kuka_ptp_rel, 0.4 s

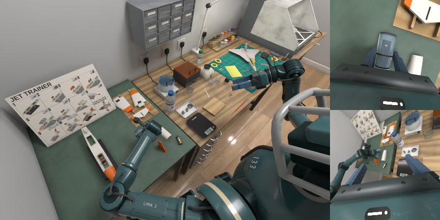R joints 54 42 -11 126 -94 89 37, 430 -145 1109, 48 70 -53, 56 -71 -43, 110. L joints 64 54 -75 105 -131 78 71, 527 286 799, 42 14 -90, 32 -95 0, 46. Torso joints 312. Base. Camera 91 378 1582, 55 -28 -78, -42 -91 2

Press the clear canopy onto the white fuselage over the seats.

L: PTP_REL {A1 3.01, A2 5.24, A3 3.35, A4 3.26, A5 5.89, A6 2.44, A7 -4.10}
L: GRIP(31.7)
